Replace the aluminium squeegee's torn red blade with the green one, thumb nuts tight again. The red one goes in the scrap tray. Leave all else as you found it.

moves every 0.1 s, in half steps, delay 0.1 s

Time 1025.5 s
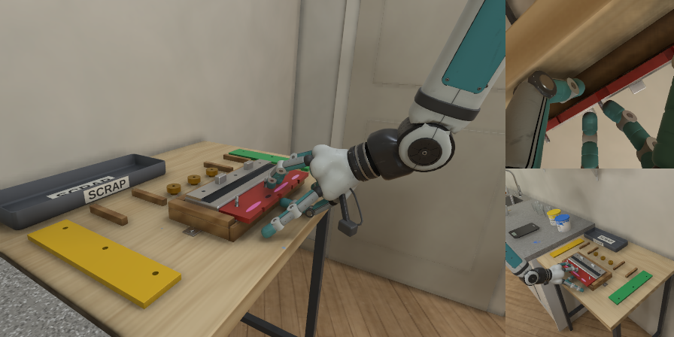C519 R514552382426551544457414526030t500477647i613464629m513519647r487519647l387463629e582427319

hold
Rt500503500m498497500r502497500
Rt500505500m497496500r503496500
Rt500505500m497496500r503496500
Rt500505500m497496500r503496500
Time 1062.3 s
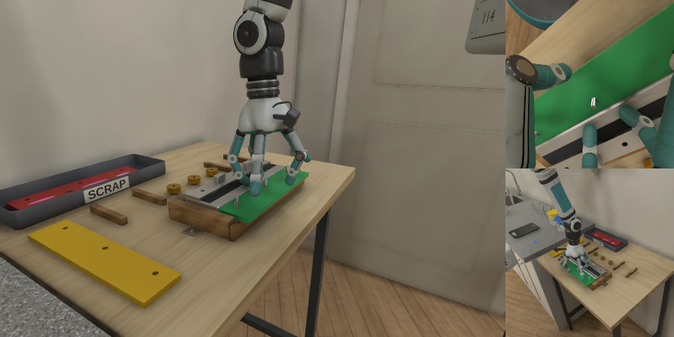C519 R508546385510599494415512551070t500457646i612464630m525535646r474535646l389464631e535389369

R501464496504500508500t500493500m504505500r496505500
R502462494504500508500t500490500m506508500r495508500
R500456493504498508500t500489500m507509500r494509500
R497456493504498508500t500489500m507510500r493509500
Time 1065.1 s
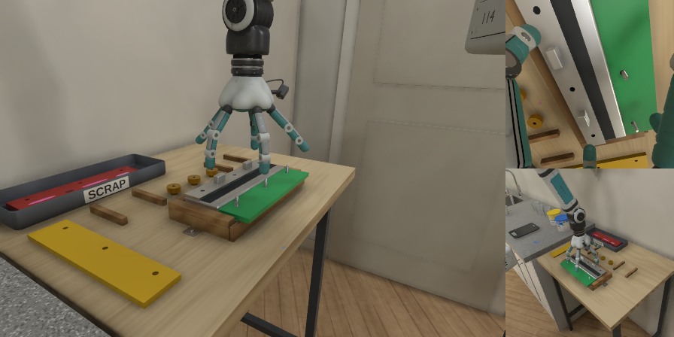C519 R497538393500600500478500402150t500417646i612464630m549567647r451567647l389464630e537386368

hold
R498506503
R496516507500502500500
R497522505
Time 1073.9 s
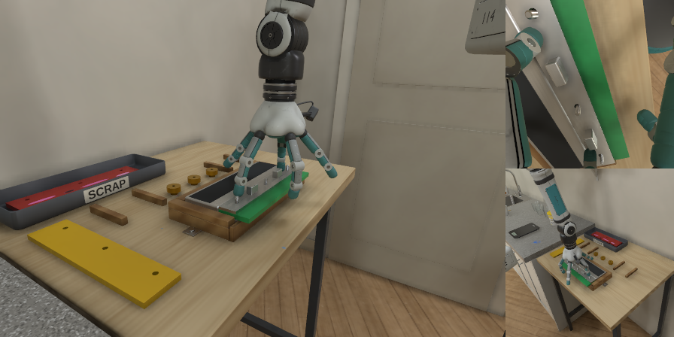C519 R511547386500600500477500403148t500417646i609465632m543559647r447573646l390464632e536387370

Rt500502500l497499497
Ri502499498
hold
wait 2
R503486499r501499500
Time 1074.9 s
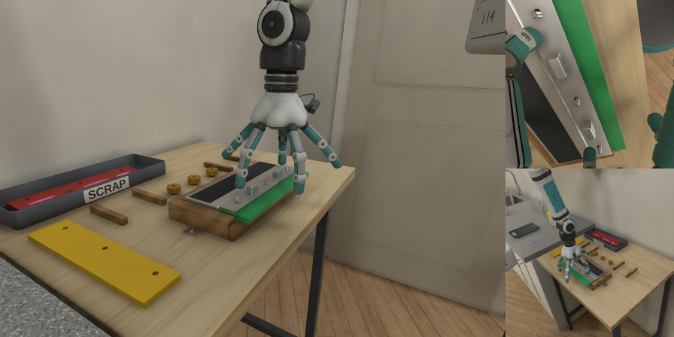C519 R512542385500600500477500403150t500419646i613463629m547565647r448571646l387463629e539383367

R502474501r501498500
R502486501r501498500
Rr501498500
Rr502498500
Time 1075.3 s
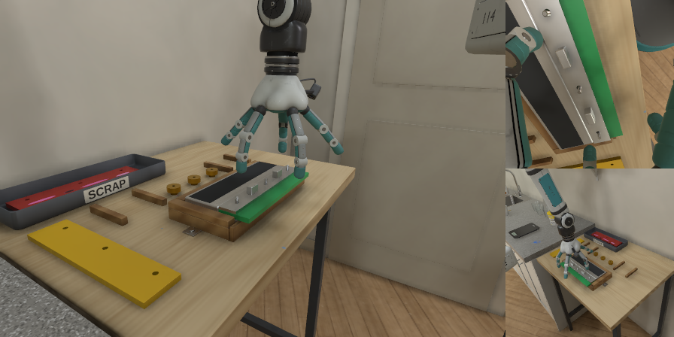C519 R511536385500600500477500403148t500419647i613463629m547565647r450568647l387463629e543379365

Rr502498500
hold
Rt500498500i497501503m501501500r499500500l504502503
Rt500495500i488504510m503504500r497503500l512504510
Rt500493500i479507515m505506500r496506500l521507514
Rt500493500i477508514m504506500r496506500l523507514
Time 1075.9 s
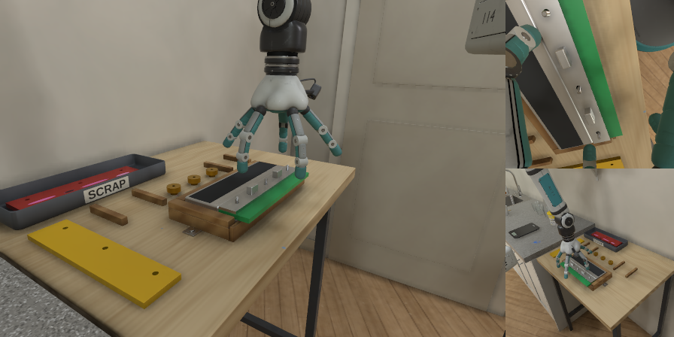C519 R511536385500600500477500403152t500416647i606465635m549568647r450568647l394465635e543379365

Ri483506509m503503500
Rm501501500
hold
hold
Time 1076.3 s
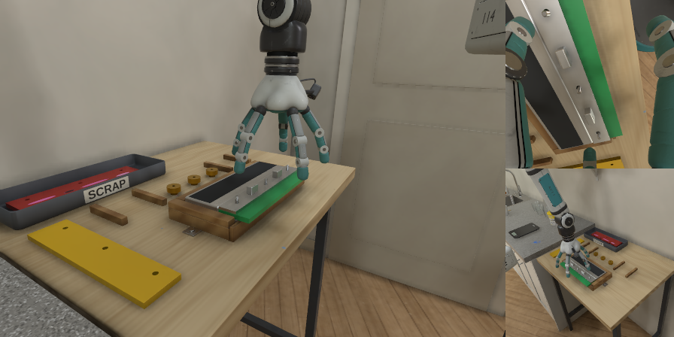C519 R511537385500600500477500403158t500410646i586472646m553573647r447573647l414472646e543379365

R493496510504496505500t500502500i497501500m499499500r501498500l503501500
R484494521508494510500t500506500i494502500m497496500r503496500l506502500
R479494524509494511500t500509500i492502500m495493500r505493500l508503500
R479494524509492511500t500510500i491503500m494492500r506492500l509503500
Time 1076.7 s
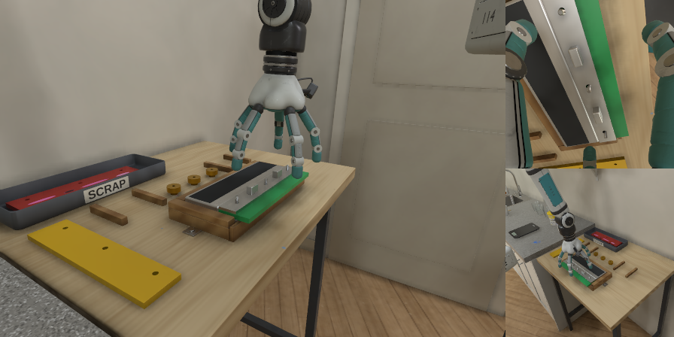C519 R509536388496600503480502402156t500414647i581474647m551570647r449570647l419473647e543379365

R479494524509492511500t500509500i490503500m494492500r506492500l509503500
R479494524509494511500t500507500i490503500m494492500r506492500l510503500
R480494523509494511500t500506500i490503500m494491500r506491500l510504500
R480494523509492511500t500505500i489503500m494491500r507491500l511504500
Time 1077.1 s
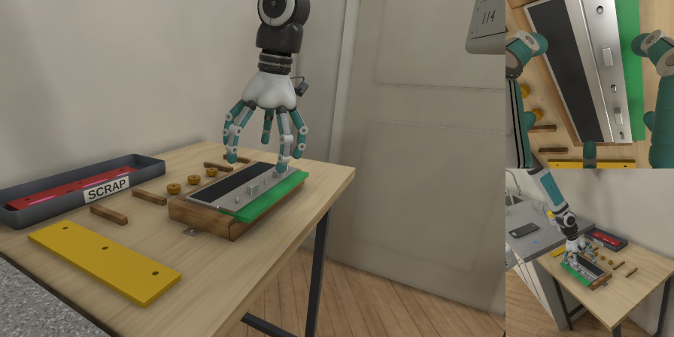C519 R503535394487599510485508401132t500425647i569477647m543559647r457559647l430477647e544379366

R482496524509494511500t500506500i489504500m494491500r507491500l511504500
R483498525509494511500t500507500i489504500m493491500r507491500l511503500
R488498518506496509500t500508500i489504500m493491500r507491500l511503500
R494498508504498505500t500508500i489504500m493491500r507491500l511504500
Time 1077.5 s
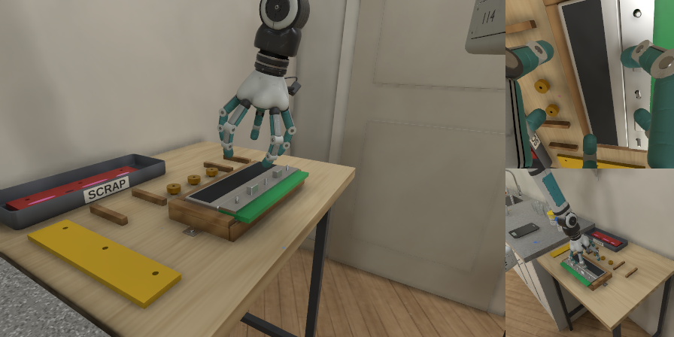C519 R499534399479596515489513401108t500433647i557482647m536549647r465548647l443481647e544380367

Rt500509500i489504500m493491500r507491500l511504500
Rt500509500i489504500m493491500r507490500l511504500
Rt500509500i489503500m493491500r507490500l512504500
Rt500509500i488503500m493490500r507490500l512504500
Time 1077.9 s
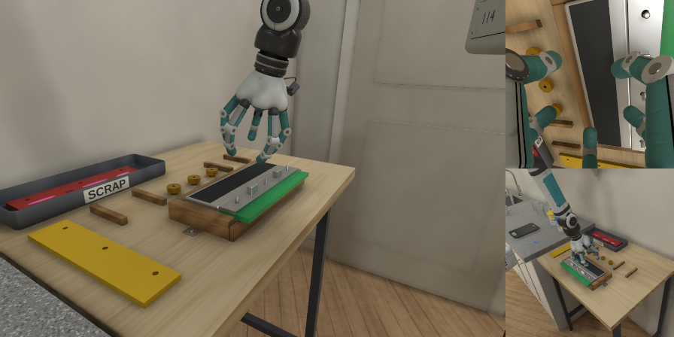C519 R498534400477596516490514402083t500444647i544486647m528538647r473538647l456486647e544380368

Rt500510500i488503500m493490500r507490500l512504500
Rt500511500i489504500m493490500r507490500l511503500
R503498499500500500500t500511500i495502500m496495500r503495500l505502500
Rt500511500i496502500m497495500r503496500l504501500
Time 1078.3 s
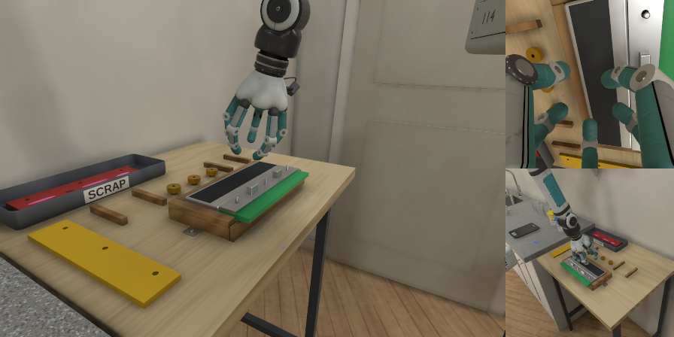C519 R498534400477596516490514402056t500457647i531490647m519527647r481526647l469490647e544380368

Rt500511500
Rt500502499i496501499m497496499r503496499l504501499
Rt500505497i491503496m494492496r506492496l509503496
R497502505501498498500t500503500i499500500m500500499r500500499l501500500
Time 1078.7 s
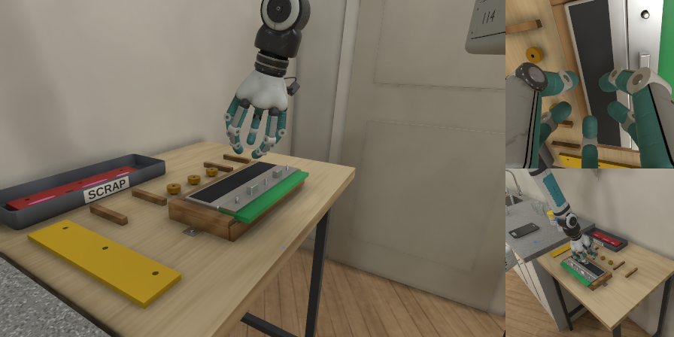C519 R498534400478596516490514402041t500467646i526492646m516521646r485521646l474492646e544380368

R487506516499494494500t500503500i498501499m498498499r501498499l502501499
R474512528499490490500t500506498i493502497m496494497r504495497l507502497
R463516541498486484500t500500501i503499501m502503501r498503501l497499501
R455522549496482481500t500499501i502499501m501502501r499502501l498499501
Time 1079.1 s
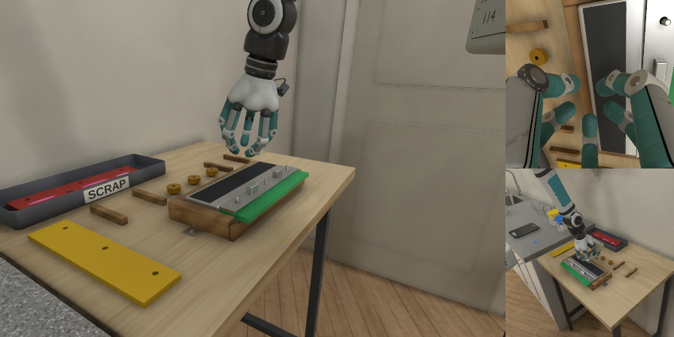C519 R493537405484598514498514401032t500472645i521493644m513518644r487518644l479493644e540385371

R446526560492480480500t500499502i507498503m504506503r496505503l494498503
R443528563489478481500
R446528560488478485500r498502501
R454528551489482491500
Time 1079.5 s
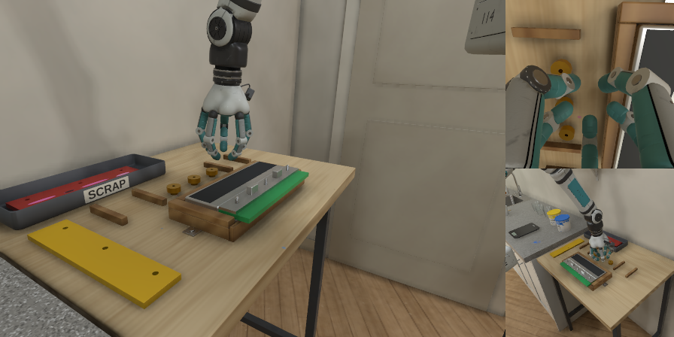C519 R481544418497600505516505401041t500471647i527491647m517523647r484523647l473491647e532400378

R466530537490486493500l499500500
R480530523495490497500
R492526512
R498518503
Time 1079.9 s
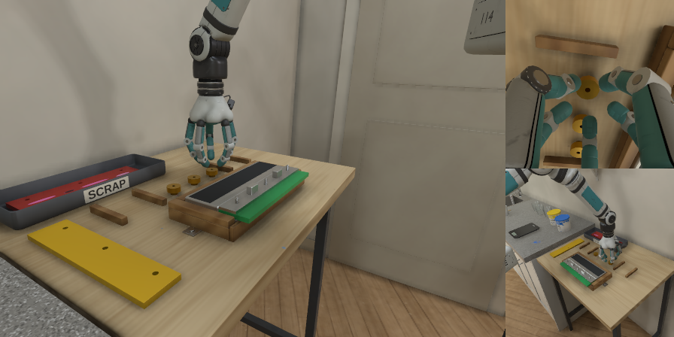C519 R475550424500600500523500403042t500471647i528491647m517523647r483523647l473491647e529410382

hold
hold
hold
hold
R503508499
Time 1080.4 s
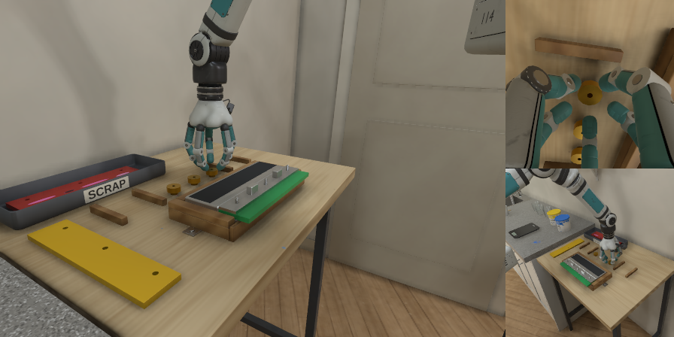C519 R475552424500600500523500403042t500471647i528491647m517523647r483523647l473491647e528412383

R501518498
R501520498
R501516498
R503510499
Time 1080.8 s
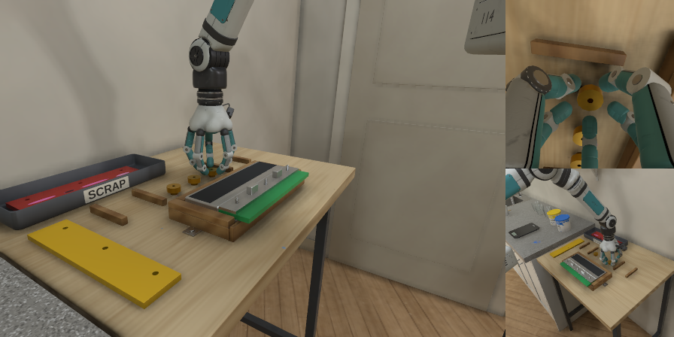C519 R475555424500600500523500403042t500471647i528491647m517523647r483523647l473491647e527415384

hold
hold
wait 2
Rt500502500i498500500m499498500r501498500l502501500
Rt500506500i495501500m497495500r503496500l505502500
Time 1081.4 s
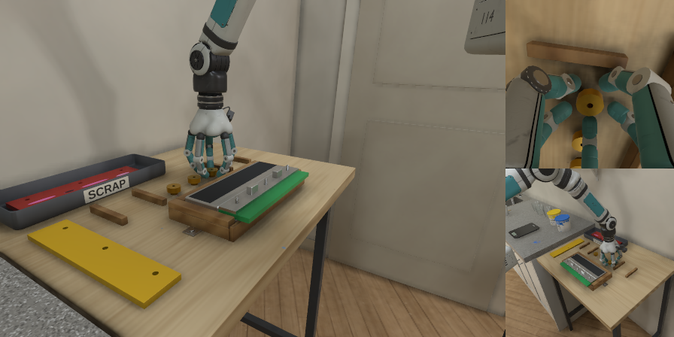C519 R475556424500600500523500403041t500472647i528491647m517523647r483523647l473491647e527416384

Rr503496500
Rt500506500i495502500m496495500r503496500l505501500
Rt500505500i495502500m497496500r503496500l505501500
Rt500502499i498501499m498498499r502498499l503501499
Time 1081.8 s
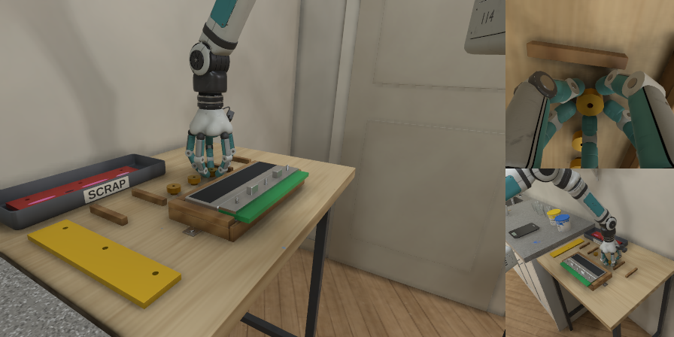C519 R475556424500600500523500403029t500478647i523493647m513518647r486519647l478493647e527416384

Rt500505497i492502496m495493496r505493496l508503496
Rt500510495i487504493m491488492r509488493l513504493
Rt500512493i485505491m490486490r510486491l515505491
Rt500512494
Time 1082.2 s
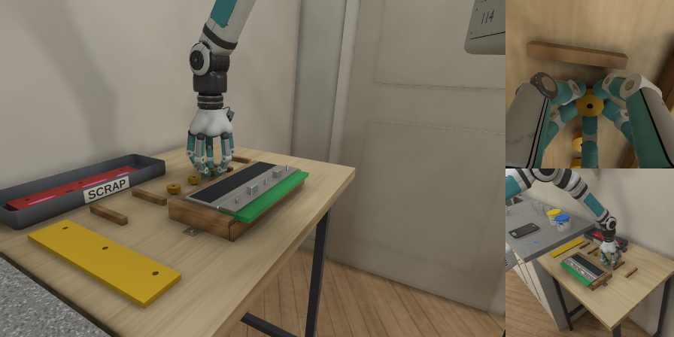C519 R475556424500600500523500403024t500480646i518494645m512516646r488517646l482494645e527416384

hold
Ri487505493l515504492
Rr509486491
hold
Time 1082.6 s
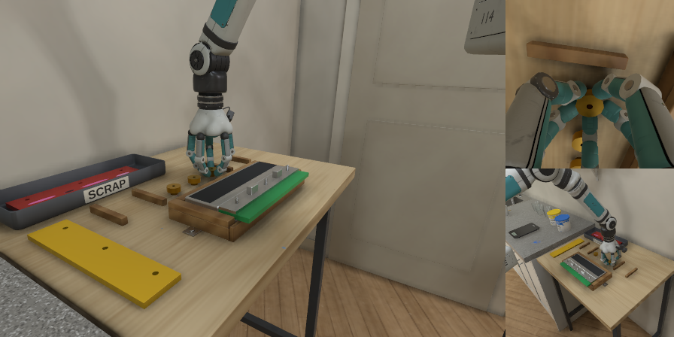C519 R475556424500600500523500403024t500480646i518494645m511516645r488517646l482494645e527416384

hold
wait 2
R502496497
hold
hold
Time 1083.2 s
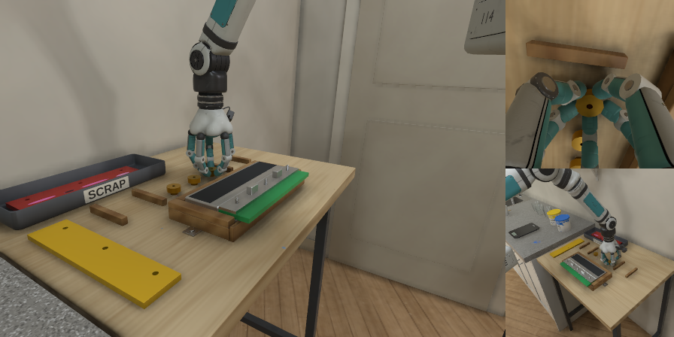C519 R475556424500600500523500403024t500480646i518494645m511516645r488516646l482494645e527415384

hold
R503484499
R503466499499498502500
R503450499502496504500
R507440497507492507500
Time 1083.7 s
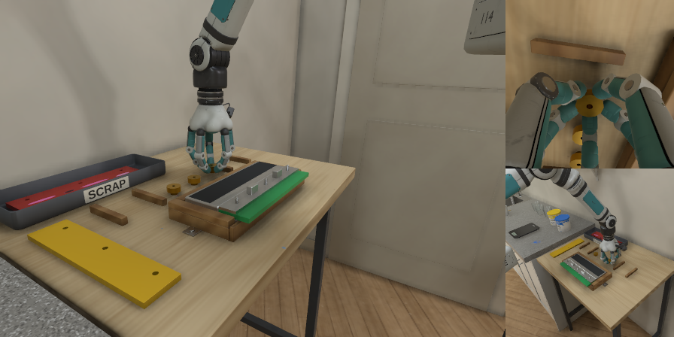C519 R475553424499600500524500403024t500480646i518494645m511516645r488516646l482494645e528413383

R525432488511488509500t500512494i487506493m492487493r508486492
R548430482511484512500
R573442474513484513500
R589458468514484512500
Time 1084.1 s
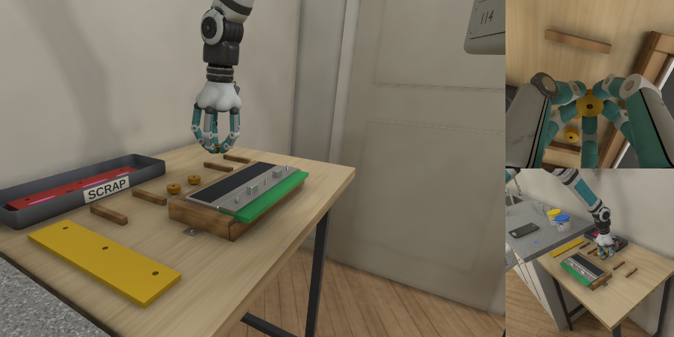C519 R482538422490599508533511406024t500480646i518494645m511516646r488516646l482494645e538392378

R594474464508484506500
R591484467503486499500
R588494469495486489500
R584500472488488482500
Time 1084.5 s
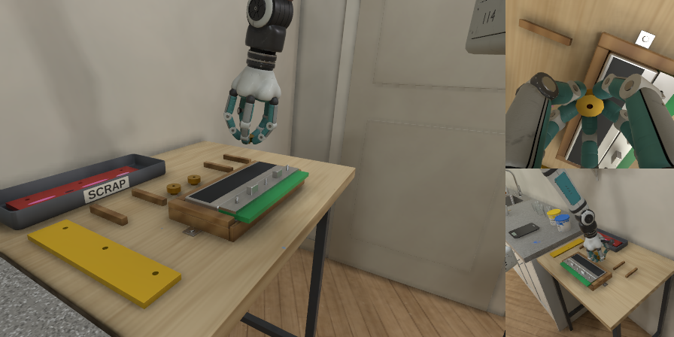C519 R500533415485598512542517411024t500480646i518494645m511516646r488516646l482494645e546382375

R572504476485490483500m492486491r508486491
R559504479488490485500
R544504484491492489500
R531502489493496493500
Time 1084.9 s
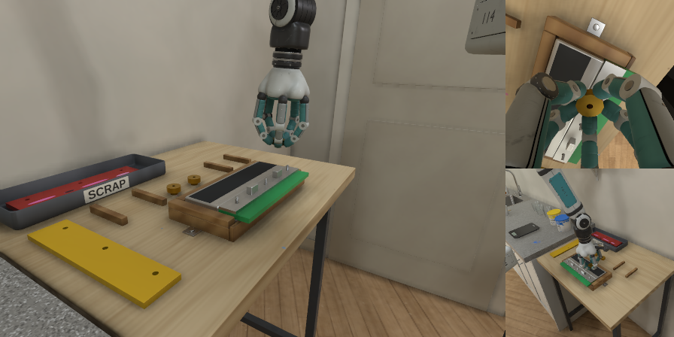C519 R517534409498600502551503414024t500480646i518494645m511516646r488516646l482494645e551380376

R518500495
hold
hold
hold
R501516498
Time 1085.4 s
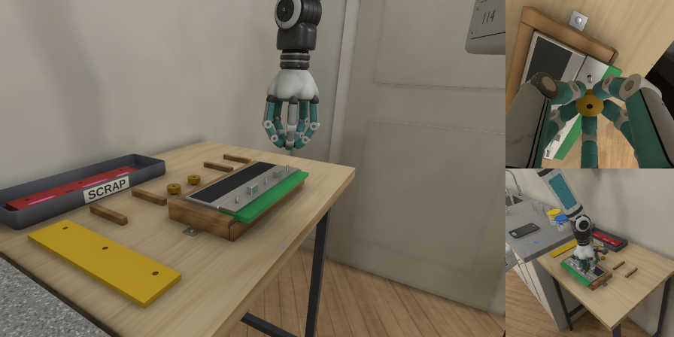C519 R520534408500600499552500415024t500480646i518494645m511516646r488516646l482494645e551380377

R503534499501502498500
R503536499
R501528498
R501516498
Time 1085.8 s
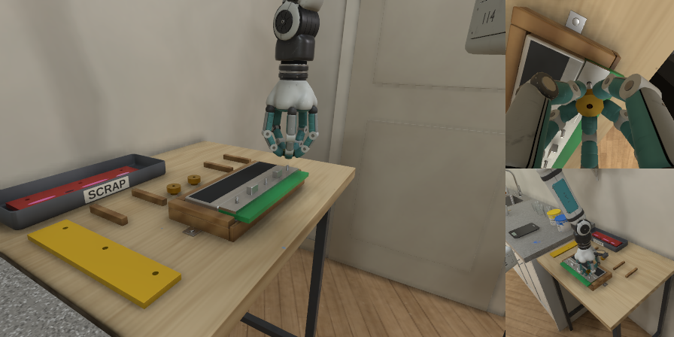C519 R520541408501600500551499414024t500480646i518494645m511516646r488516646l482494645e547385380

hold
hold
hold
R503498499501502503500
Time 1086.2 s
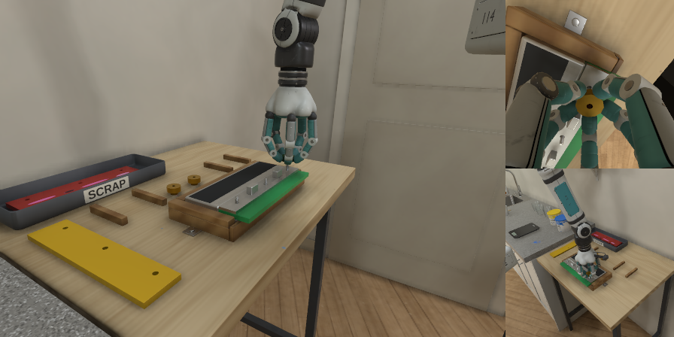C519 R520542408500600500551500414024t500480646i518494645m511516646r488516646l482494645e547386380

R503500499
R503504499
R501508498
R501508498
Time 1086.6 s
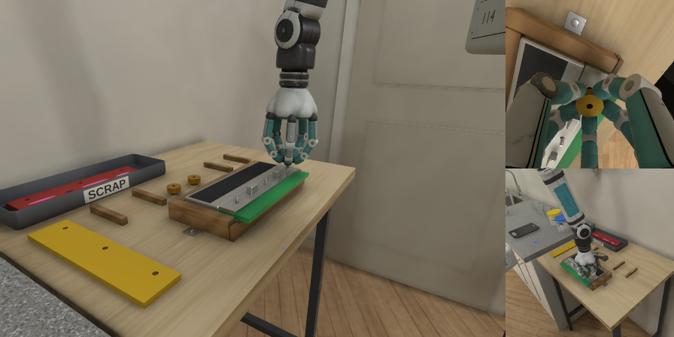C519 R520543408499600500551500414024t500480646i518494645m511516646r488516646l482494645e547386381

R503508499
R503506499
R503506499
R501506498
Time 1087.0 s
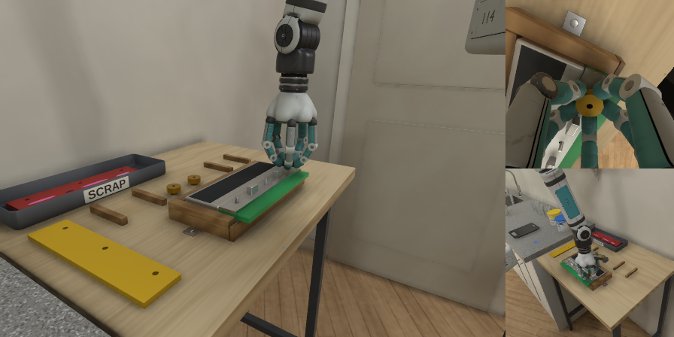C519 R520545408499600500551500414024t500480646i518494645m511516646r488516646l482494645e546388382

hold
R503498499
Ri487505493m493486492r507486492
hold
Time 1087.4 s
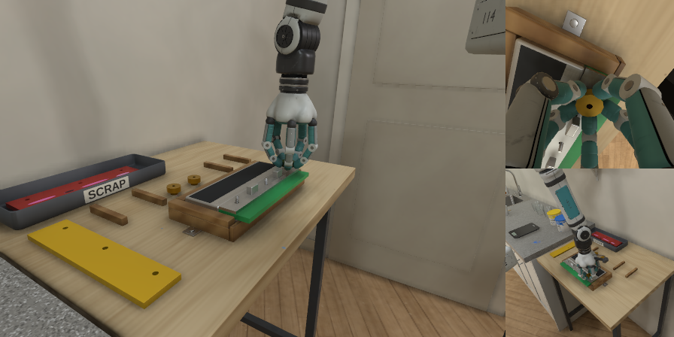C519 R520545408499600500551500414024t500480646i518494645m511516646r488516646l482494645e546388382

hold
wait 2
R500498500500542500500
R500498500499584497500
R500500500499598497500
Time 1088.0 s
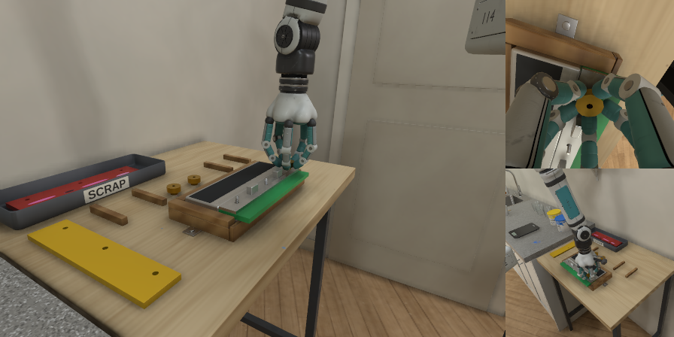C519 R520545408500600500531500405024t500480646i518493645m512515646r488516646l482494645e546388382

R502500501500602500500
R503498499502604501500
R503498499500606500500
R503500499500606500500
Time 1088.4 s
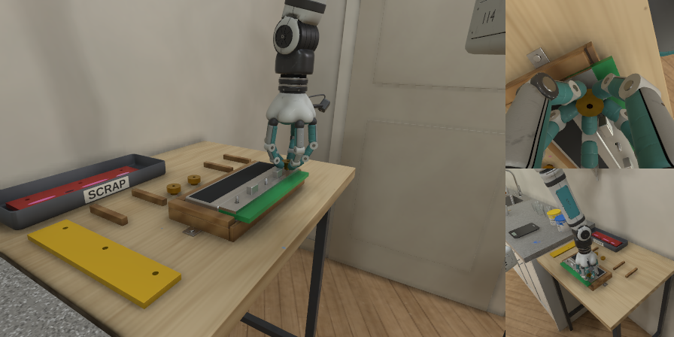C519 R520545408500600500447500415024t500480646i518493645m512515646r488516646l482494645e546388382

R503500499500606500500
R503498499500604500500
R502500501500604500500
R500500500500606500500i487507493m491488492l515503492
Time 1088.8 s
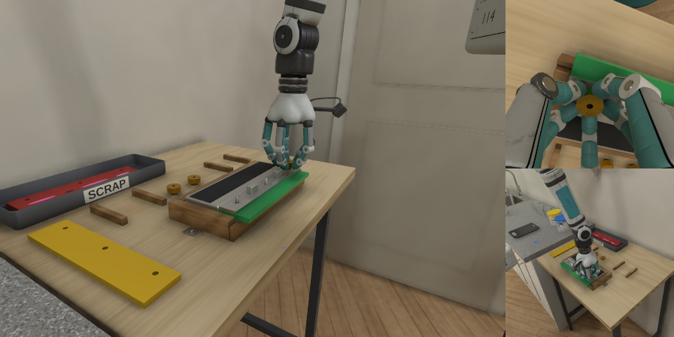C519 R520545408500600500402500479024t500480646i518493645m512515646r488516646l482494645e546388382

R503498499500606500500
R503500499500604500500
R500500500500604500500
R502498501500606500500
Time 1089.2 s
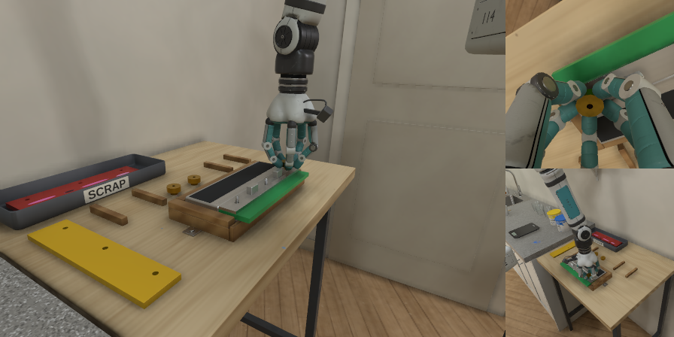C519 R520545408500600500416500555024t500480646i518493645m512516646r488516646l482494645e546388382

R502500501502606501500
R503500499502604501500
R503498499500604500500
R502500501500606500500
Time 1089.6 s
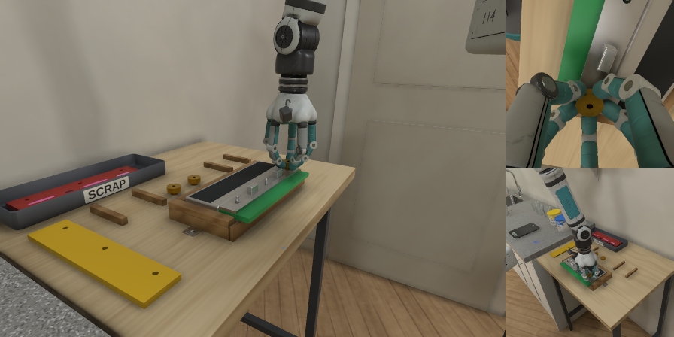C519 R520545408500600500471500596024t500480646i518493645m512516646r488516646l482494645e546388382

R502500501500606500500
R503500499500604500500
R503500499500604500500
R503500499500604500500
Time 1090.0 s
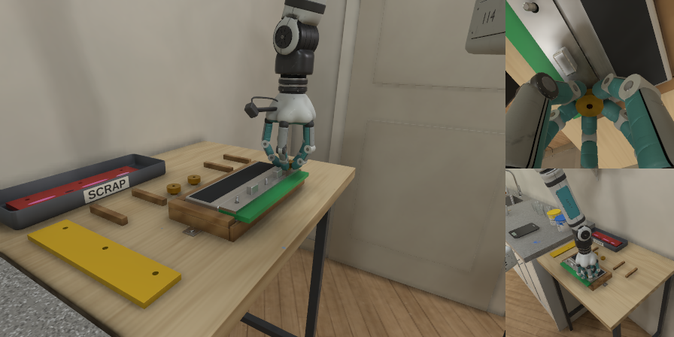C519 R520546408500600500557500582024t500480646i518493645m512516646r488516646l482494645e546388382

R503500499500604500500
R503500499501606498500
R503500499501606498500
R503500499500604500500m493488493l515503492
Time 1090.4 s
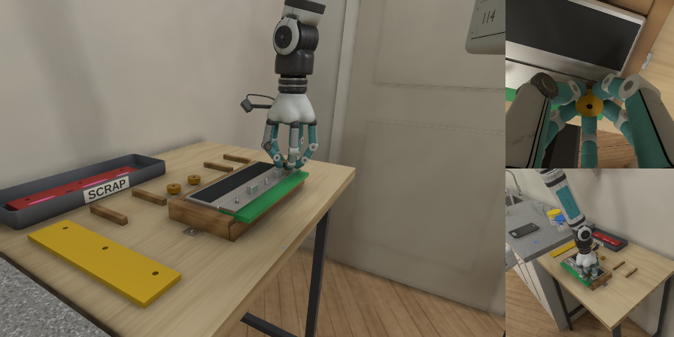C519 R520546408500600500596500526024t500480646i518494645m512516646r487516646l482494645e546388382

R503500499502604501500t500506497i494503497m496494497r504493497l507501497
R503500499500606500500t500499500i500500501m500499500r500499500l500500501
R501500498500582500500i501500500m500501500r500501500l499500500
R501500498500540500500m500501500r499500500
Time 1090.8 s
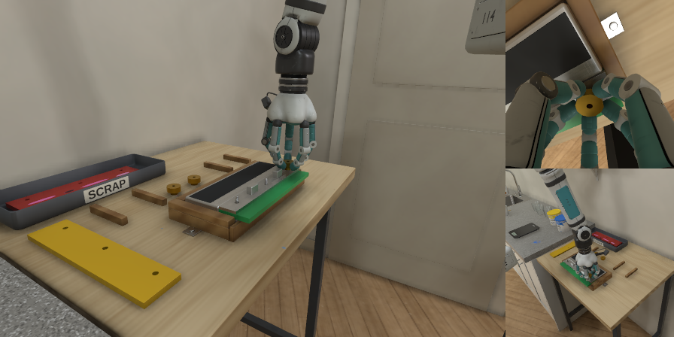C519 R520545408500600500587500451026t500479646i519493646m512516646r487517646l481493646e546388382

Rt500499499i501500499m500501499r499500499l500500499
Ri501500499m501501499r499501499l499499499
R503500499t500496500i503499500m502503500r498503500l497498500
Ri503500500m502502500r498502500l497498500
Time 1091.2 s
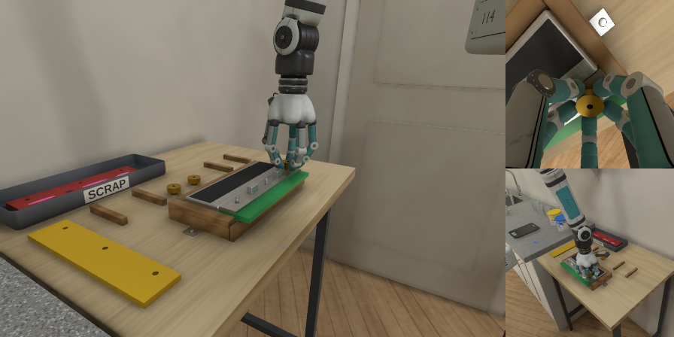C519 R520546408500600500582500443030t500477646i521492645m513518646r486519646l479493645e546388382

Rm502502500r499501500l498499500
Ri502500500m501502500r500501500l498500500
Ri502500501l498500501
Rr500501501
Rt500499501
Rm500501501
R502498501500492500500i501500500r500501500l499500500
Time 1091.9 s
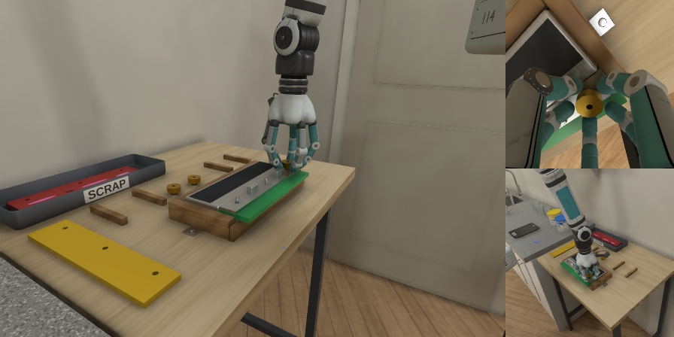C519 R520546408500600500582500443036t500474647i525492646m515521646r485521647l475492646e546388382

R502496501500456500500
R503494499500416500500
R502496497500398500500
R501498498500396500500
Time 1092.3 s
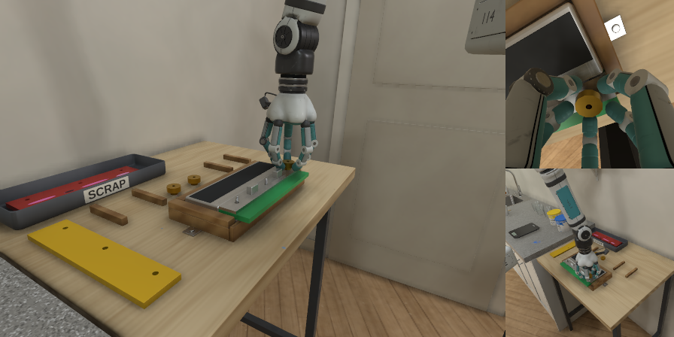C519 R520545408500600500599500483037t500473647i525492646m515522647r485522647l475492646e546388382

R501498498500396500500
R503498499500396500500
R503498499500396500500
R503500499499396502500
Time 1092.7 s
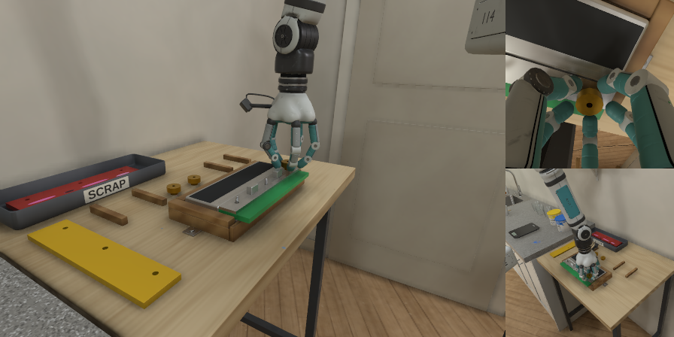C519 R520545408500600500581499558037t500473647i525492646m515522647r485522647l475492646e546388381

R501500498499394502500
R503498499500394500500
R503498499500396500500
R501498498500396500500
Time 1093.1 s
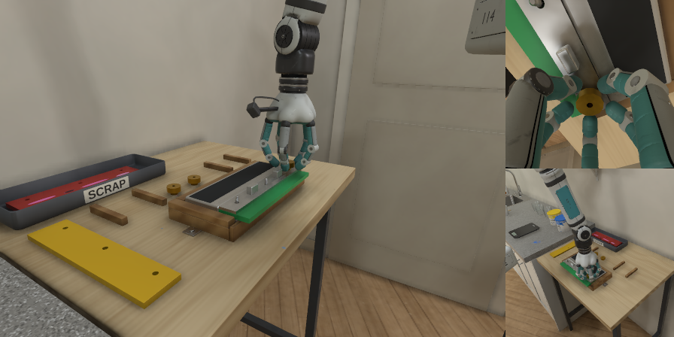C519 R520545408500600500515500599037t500473647i525492646m515522647r485522647l475492646e546388382

R500498500500396500500
R500498500500396500500
R503500499500394500500
R503500499500394500500
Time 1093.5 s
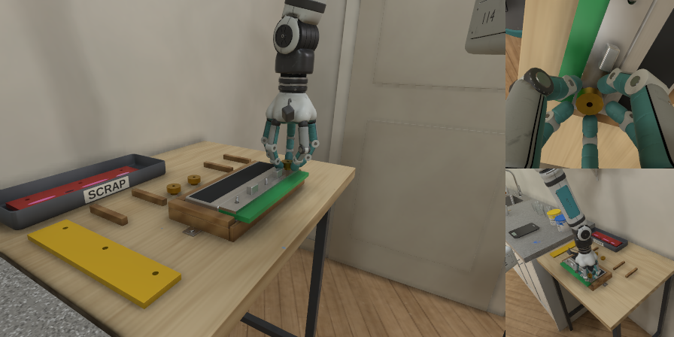C519 R520545408500600500440500580037t500473647i525492646m515522647r485522647l475492646e546388382

R503498499500396500500
R501498498500396500500
R501498498500396500500
R501498498500396500500
